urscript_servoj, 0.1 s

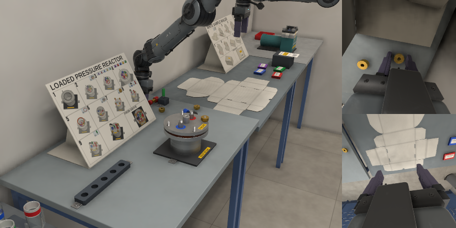R joints -40 12 -7 138 31 -98 -18, 200 -270 1099, 0 0 -100, 0 -100 0, 94. L joints 24 0 -24 33 2 -59 108, 481 204 839, 1 19 -98, 100 -2 0, 40. Torso joints 726. Base. Camera -324 1457 1510, 41 -80 -43, -89 -46 1
servoj([-0.7006, 0.2054, -0.1278, 2.4124, 0.5477, -1.7105, -0.3128]) # right
rq_move(0) # right
servoj([0.4232, -0.0065, -0.4162, 0.5737, 0.0416, -1.0331, 1.8935]) # left
rq_move(147) # left
set_torso([0.726])
set_base([0.000, 0.000, 0.0000])

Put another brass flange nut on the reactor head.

servoj([0.4244, -0.0074, -0.4165, 0.5721, 0.0419, -1.0328, 1.8936]) # left
rq_move(246) # left
